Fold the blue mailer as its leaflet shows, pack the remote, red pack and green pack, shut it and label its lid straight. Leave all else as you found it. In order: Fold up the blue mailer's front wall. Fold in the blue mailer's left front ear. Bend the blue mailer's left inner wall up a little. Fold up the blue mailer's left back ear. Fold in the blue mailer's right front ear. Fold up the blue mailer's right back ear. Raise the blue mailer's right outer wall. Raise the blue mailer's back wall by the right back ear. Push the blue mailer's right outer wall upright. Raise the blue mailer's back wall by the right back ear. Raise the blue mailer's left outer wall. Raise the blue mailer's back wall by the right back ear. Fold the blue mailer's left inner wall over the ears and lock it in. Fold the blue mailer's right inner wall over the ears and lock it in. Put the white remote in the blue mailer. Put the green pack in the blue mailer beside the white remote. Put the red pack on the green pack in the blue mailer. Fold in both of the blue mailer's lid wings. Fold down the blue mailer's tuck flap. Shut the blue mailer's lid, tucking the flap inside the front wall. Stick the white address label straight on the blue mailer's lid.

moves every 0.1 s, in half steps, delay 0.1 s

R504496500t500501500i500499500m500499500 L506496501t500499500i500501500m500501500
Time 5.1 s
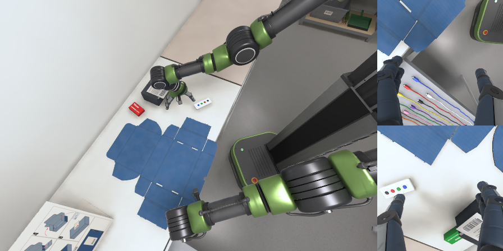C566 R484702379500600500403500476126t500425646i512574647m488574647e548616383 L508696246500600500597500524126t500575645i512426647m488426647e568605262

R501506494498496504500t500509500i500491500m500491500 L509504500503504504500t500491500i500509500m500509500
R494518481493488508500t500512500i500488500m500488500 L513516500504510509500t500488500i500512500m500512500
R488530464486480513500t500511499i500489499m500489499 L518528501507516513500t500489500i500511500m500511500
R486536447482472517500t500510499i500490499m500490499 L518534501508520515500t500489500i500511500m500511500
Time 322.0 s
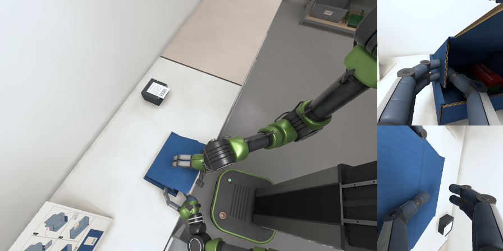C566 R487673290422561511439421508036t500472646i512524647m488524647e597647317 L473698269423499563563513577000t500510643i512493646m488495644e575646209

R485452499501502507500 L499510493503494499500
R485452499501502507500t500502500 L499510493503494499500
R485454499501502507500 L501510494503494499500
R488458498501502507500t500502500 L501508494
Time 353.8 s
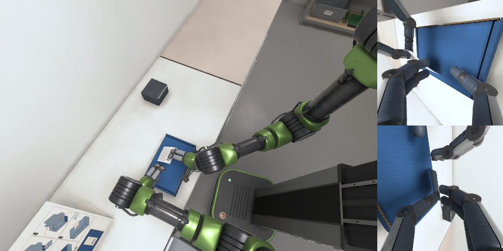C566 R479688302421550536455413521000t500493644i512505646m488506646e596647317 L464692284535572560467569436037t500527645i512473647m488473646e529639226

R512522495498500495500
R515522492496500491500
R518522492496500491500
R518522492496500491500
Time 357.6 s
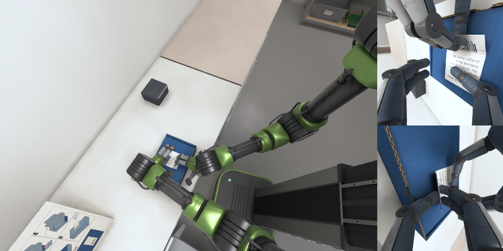C566 R485702299431564533442423528000t500493644i512505646m488506645e594647316 L473698308537566565468575442037t500527645i512473647m488473646e529638233

L503528499
L501530498
L500522500
hold
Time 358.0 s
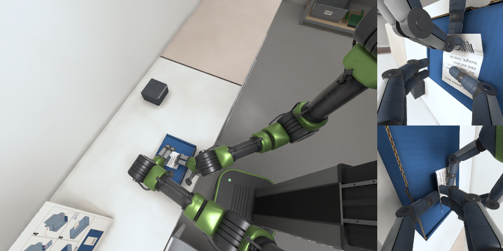C566 R485702299431564533442423528000t500492645i512505646m488506645e594647316 L473700308537566566467575443033t500524644i512473647m488473646e529638233

L504512502t500508502
Lt500511503
Lt500513503
Lt500514504
R501498498t500505498i500494497m500494497 Lt500516504
R501494498t500502499i500498499m500498499 Lt500518504
R501492498t500499500i500501500m500501500 Lt500519504
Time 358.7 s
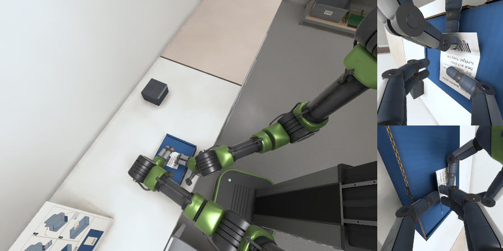C566 R485702299431564534442423528000t500492645i512505646m488506645e594647316 L472701307537566565467575442030t500520643i512473647m488473646e528637234

R501490498t500498500i500502500m500502500 Lt500520504
Rt500497500i500504500m500504500 Lt500522504
Rt500497499i500505500m500505500 Lt500523504
Rt500494499i500509500m500507500 Lt500524504
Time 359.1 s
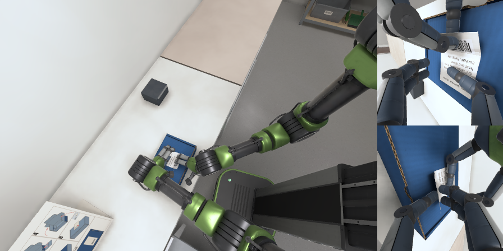C566 R485701299431564534443423528002t500488646i512507646m488508645e594647316 L472701307537566565467575442031t500521644i512473647m488473646e528637234

Rt500494499m500506501 Lt500525504
Lt500526503
R504498497t500497500 Lt500527503
R512496495t500499500 Lt500528503
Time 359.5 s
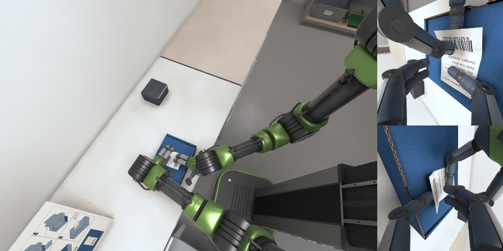C566 R485700299431564534443423528017t500481645i512515646m488515646e594647316 L472701308537566565467575442032t500522645i512473647m488473646e528637234

R521492491 Lt500528503
R533486486t500502499 Lt500529502
R542480482t500503499 Lt500530502
R548468478t500504498 Lt500531502
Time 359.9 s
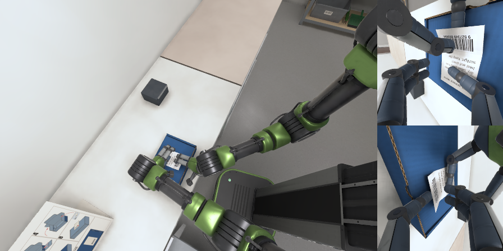C566 R486700298431564534443423528020t500478646i512516646m488515646e595647316 L472701308537566565468575442032t500523645i512473647m488473646e528637234

R546462477t500505498 Lt500532502
R536466483t500506498 Lt500533502
R525474488t500508497 Lt500533502
Rt500510496 Lt500534501
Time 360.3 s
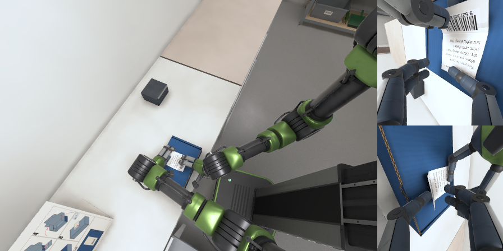C566 R492696296430563534443423528023t500476647i512516646m488515646e599647318 L473700308537566565468575442033t500523645i512473647m488473646e528637234

Rt500505498 Lt500533501
Rt500500501 Lt500533501
hold
hold
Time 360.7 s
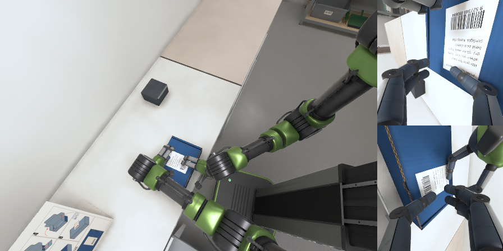C566 R494694295431564533443423528014t500484644i512516646m488515646e600647319 L472700308536566566467575443036t500527645i512473647m488473646e528637234

hold
R496502500
R493502501 Lt500533500
hold
hold
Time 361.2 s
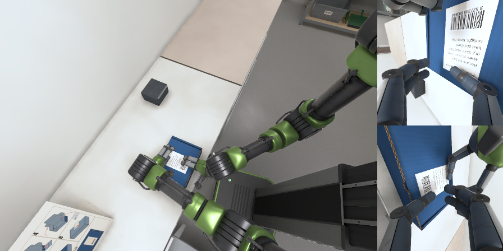C566 R494694295431564533443423528015t500483645i512516646m488515646e599647319 L472700308536566566467575443036t500527645i512473647m488473646e528637234

hold
L505520496
L503504495
L501490489
L490488467498498499500
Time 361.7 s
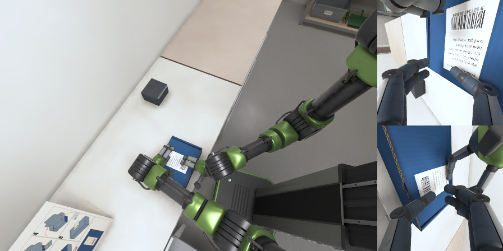C566 R493694295431564533443423528015t500483645i512516646m488515646e599647318 L473700308536566566467575443038t500529645i512473647m488473646e528637234

L481492442496496500500t500526500
L468498412495492502500t500521500
R501500498500498500500 L461502392493492501500t500516500
R496508495498488495500 L459502387492490502500t500511500
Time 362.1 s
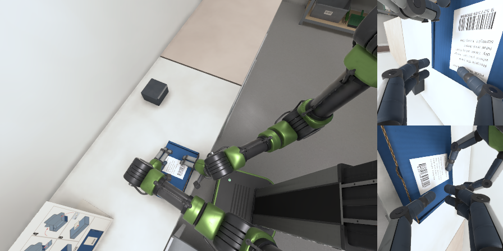C566 R493694295431564533442423528015t500483645i512516646m488515646e599647318 L469697302535567565467574441051t500541647i512473647m488473646e529638231

R487516491498476487500 L461506395492492502500t500507500
R482524488496466482500 L471512423489494503500t500504501
R479526489495460479500 L482522449488496505500t500501501
R477526488493458480500 L494532474485498506500t500499501
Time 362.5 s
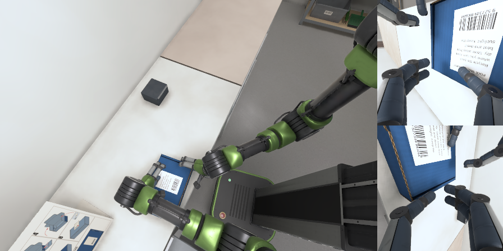C566 R491696294431568526436427523015t500483645i512516646m488515646e597647318 L463697286530571564469571437051t500541647i512473647m488473646e530640226

R479526489493460480500 L501538489482500508500t500499500
R485518490494472485500 L506534497485500506500t500502500
hold
L508520502
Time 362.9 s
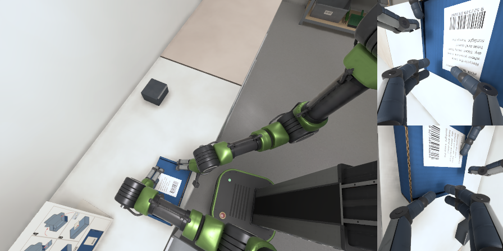C566 R488701292435576509425434511015t500483645i512516646m488515646e593647316 L461700283527577558466564431036t500527645i512473647m488473646e530640226

hold
R502500501500498500500 Lt500513503
R501500503 Lt500514503
Lt500515503
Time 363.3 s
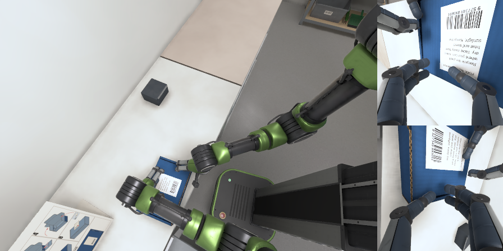C566 R488701291436577507424436509015t500483645i512516646m488515646e592647315 L461701282526578557466562430033t500523644i512473647m488473646e530640226

Lt500516503
R500502500
R500510500 Lt500517503
R496520503501500498500 Lt500518503
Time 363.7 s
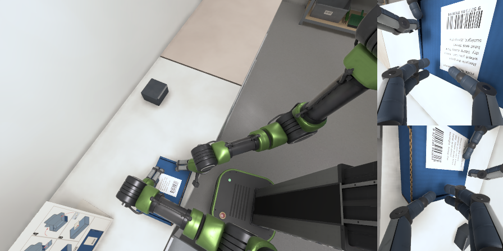C566 R488701291436577507424436508015t500483645i512516646m488515646e592647315 L461701282526578557466562430033t500524644i512473647m488473646e530640226

R481518510 Lt500519503
R462510520500500500500 Lt500519503
R446506528 Lt500520503
R434502533t500496501
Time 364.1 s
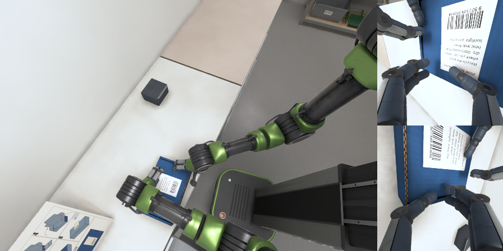C566 R484703293436577507424436508013t500486644i512516646m488515646e590647315 L461701283526578557466562430034t500525644i512473647m488473646e530640226

R429502534 Lt500520503
R426502535t500494502 Lt500521503
R430502537
R441502538t500493502 Lt500522503
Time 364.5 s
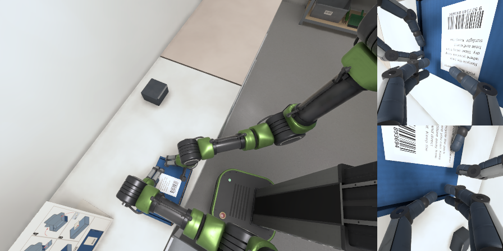C566 R474703297436577507424436508012t500486644i512516646m488515646e581646313 L461701283526578557466562430035t500525645i512473647m488473646e530640226

R465504544t500493503
R493504546502502501500t500493503 Lt500523503
R524506531t500493503
R549506511t500492503 Lt500525503
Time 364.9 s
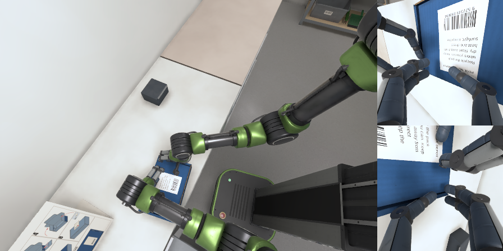C566 R468703303436576506424436509013t500486645i512516646m488515646e575645313 L461701283526578557466563430033t500524645i512473647m488473646e530640227

R567506491501500498500t500491503 Lt500527503
R578506478t500490503 Lt500528503
R581508473t500489503 Lt500529503
R580508470 Lt500529502
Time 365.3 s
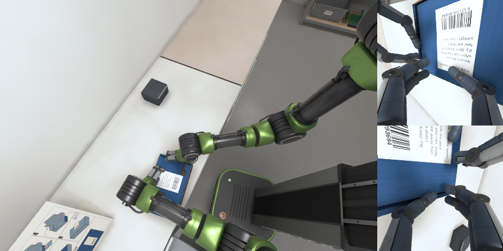C566 R477703302436576507424435509012t500486645i512516646m488515646e583646314 L461701284526577558466563430033t500524645i512473647m488473646e530640226

R576508473t500488502 Lt500530502
R570508481501498498500 Lt500530502
R557508504t500488502 Lt500531502
R541508525501500498500t500488503
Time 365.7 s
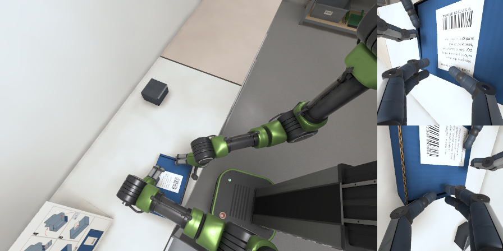C566 R488703298435576507424435509014t500484645i512516646m488515646e593647316 L461701284526577557466563430034t500524645i512473647m488473646e530640227

R512506541 Lt500532501
R479506543t500488503
R455506541t500488503 Lt500533501
R440506540
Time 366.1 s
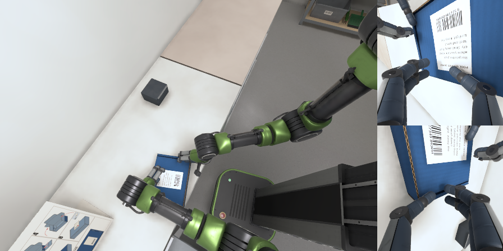C566 R489703302436576506424435509015t500483645i512516646m488515646e596647317 L462700283526577558466563430036t500526645i512473647m488473646e530640226

R429506539 Lt500531501
R425506537
R426504535
R433498532t500492502
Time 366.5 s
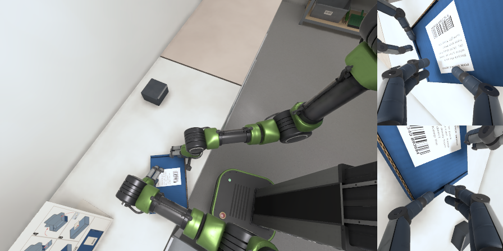C566 R479702308436577507424436509018t500480646i512516646m488515646e587646316 L461700283525578557465562430040t500530646i512473647m488473646e530639226

R451478523 Lt500527501
R469462515t500495502 Lt500526501
R485462508t500499501
Rt500505500 Lt500526501
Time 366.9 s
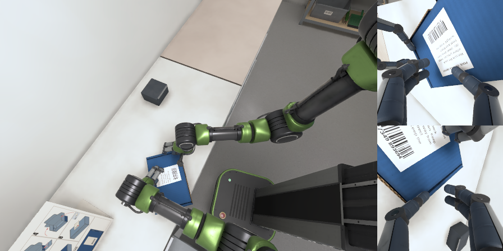C566 R472699311436577507424436509026t500472648i512516646m488515646e580646315 L461700283525578557465562430039t500529645i512473647m488473646e530640227

Rt500508498
Rt500508498 Lt500525501
Lt500525502
Rt500503499
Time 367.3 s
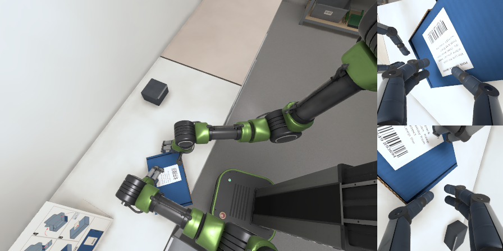C566 R472696311436577507424436509018t500481646i512516646m488515646e579646315 L461700283525578557465562430039t500529645i512473647m488473646e530640227

Lt500524502
hold
hold
R503500499 Lt500524502
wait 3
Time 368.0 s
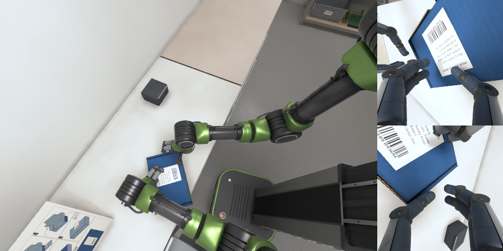C566 R472696311436577507424436509016t500483646i512516646m488515646e580646315 L461700283525578557466562430038t500528645i512473647m488473646e530640226

Lt500523502
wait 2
R514498487501492498500t500492500i500509500m500509500
R530498473501486498500t500483500i500517500m500518500
R543498462500480496500t500483500i500517500m500517500 Lt500523503
R545498459500478496500t500489500
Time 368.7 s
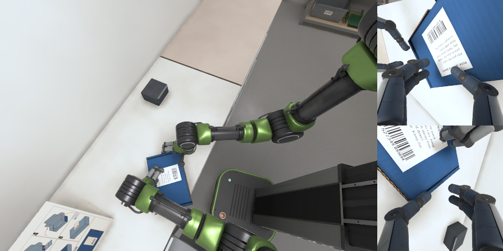C566 R474696309436577505423436505038t500472646i512526647m488526646e581646315 L461700283525578557466562430038t500528645i512473647m488473646e530640226

R545500459500478496500m500505500 Lt500523503
R545502459500478496500 Lt500523502
R544502460500478496500
R543504459500478496500 Lt500523502
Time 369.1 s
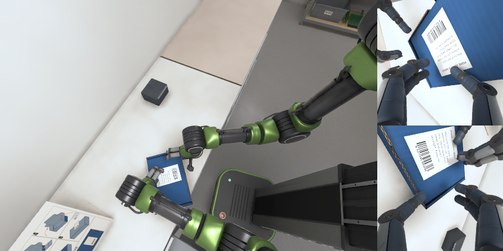C566 R483696301439579496421438494053t500464646i512534646m488534646e588646315 L461700283525578557466562430037t500528646i512473647m488473646e530640226

R539506462499480497500
R536508463499480497500
R531510464499482497500
R527514467500484496500
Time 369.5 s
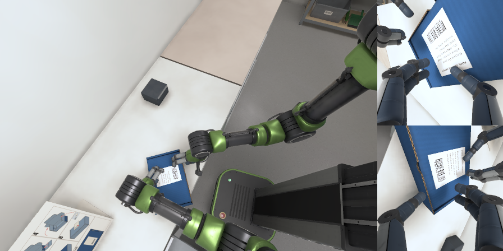C566 R488697295440580490422440486053t500464646i512534646m488534646e592647316 L461700283525578557466562430037t500528646i512473647m488473646e530640226

R518526471500486496500
R506536476499488497500 Lt500523501
R494546478
R486550483
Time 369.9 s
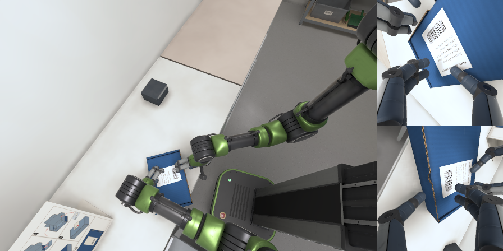C566 R490701291443581486422441481053t500464646i512534646m488534646e592647316 L461700283525578557465562430037t500528646i512473647m488473646e530640226

R488548489
R489544494
R495540497
R496534498
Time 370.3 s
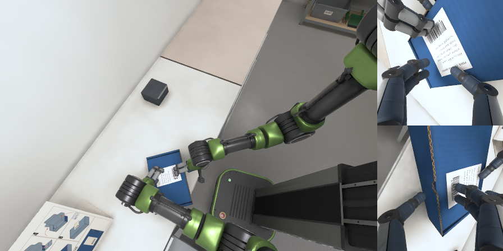C566 R489709289443581485422441480053t500464646i512534646m488534646e590647315 L461700283525578557466562430037t500528645i512473647m488473646e530640226

R498524499
R500518500501500498500
hold
hold
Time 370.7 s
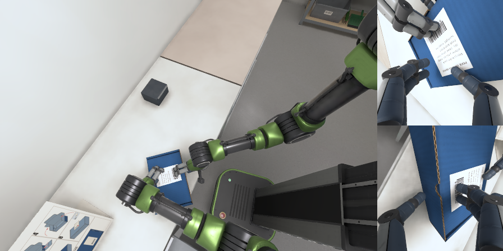C566 R488711289442580485423440480056t500464646i512537646m488537646e590647315 L461700283525578557465562430038t500529645i512473647m488473646e530639227

Ri500496501m500496501 Lt500521502
hold
Ri500495501m500495501
Rm500494501 L507512499
Ri500494501 L505500498t500520502
Rm500494500 L504488497
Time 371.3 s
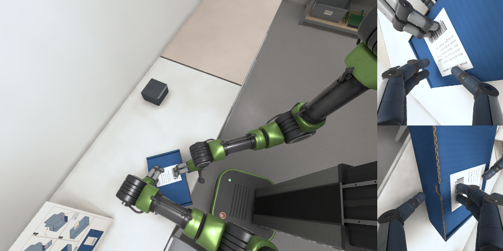C566 R488711289441579485423439480055t500464646i512537647m488537647e590647315 L461700283525578557465562430039t500529646i512473647m488473646e530640227

Ri500493500m500493500 L505474496t500518502
L503458495t500514501
Rm500491500 L502448496t500508501
Ri500491499m500491499 L500454500t500493499
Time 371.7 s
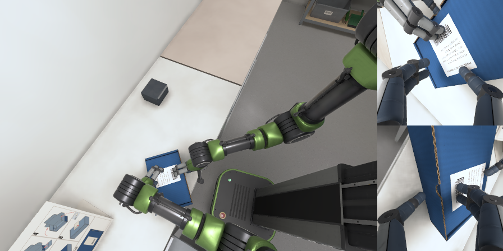C566 R488711289441579485423439480056t500464646i512537647m488538647e590647315 L461695283527578557466563430055t500546648i512473647m488473646e530640226

Rm500490499 L500472500t500484498
Ri500490499 Lt500484498
Ri500490499m500489499
Ri500489499 Lt500495499
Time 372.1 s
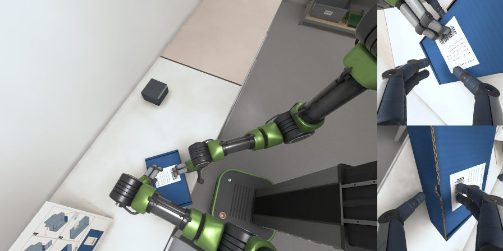C566 R487711289441579485423439480056t500464646i512537647m488537647e590647315 L461691283527578557466563430041t500531646i512473647m488473646e530640226

Rm500489498
Ri500489499m500488498
Ri500488499
Rm500488498
L500502500
Ri500488499m500487498
hold
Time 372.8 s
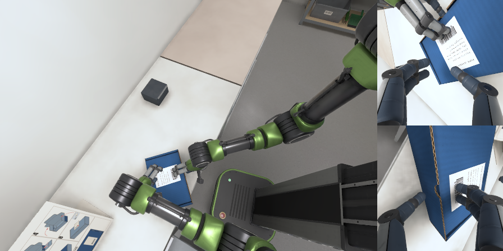C566 R487711289441579485423439480055t500464646i512536647m488536647e590647315 L461691283527578557467563430037t500528645i512473647m488473646e530640226

Ri500487499
Rm500487498
Rm500486498
hold
Ri500487499 L499492488
L497482464
L496470436
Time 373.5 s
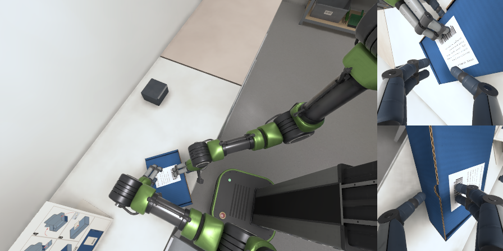C566 R487711289441579485423439480054t500464646i512535647m488535646e590647315 L460690281527578557467563430037t500528645i512473647m488473646e530640226

L497464414500498500500
R502514501i500487498m500486498 L510464401503494499500
R492514498 L530472394506490497500
R478514495 L557484390510488494500
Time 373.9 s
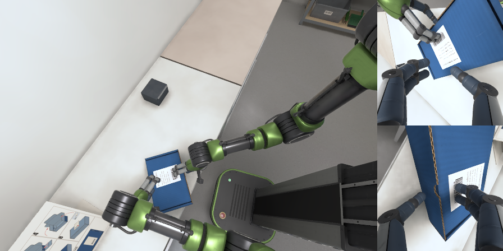C566 R487711289441579485423439480053t500464646i512534646m488534646e590647315 L461685269526577558468564430037t500528645i512473647m488473646e532641222

R465516490m500488499 L577492387513484493500
R452518488i500490500 L591498390513482493500
R442518485i500492500m500491500 L599500392513480493500
R439518483m500492500 L605502398513480493500
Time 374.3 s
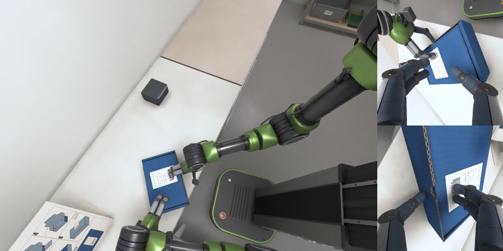C566 R481710287441579485423439480050t500464646i512531646m488531646e585646314 L472684251523573565476569432037t500528645i512473647m488473646e545645214

R434518483i500493500m500492500 L608502402513480493500
R436518484m500493500 L604504413512480495500
R441518484i500494501 L595502426509482496500
R449518486m500493500 L573502446506486497500
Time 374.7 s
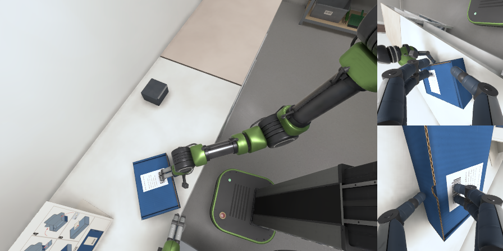C566 R471710284441579485423439480051t500464646i512532646m488532646e574644311 L489684236517567572486574434037t500528645i512473647m488473646e564647211

R458518489i500494500m500493500 L544502469
R470516493m500493500
hold
hold
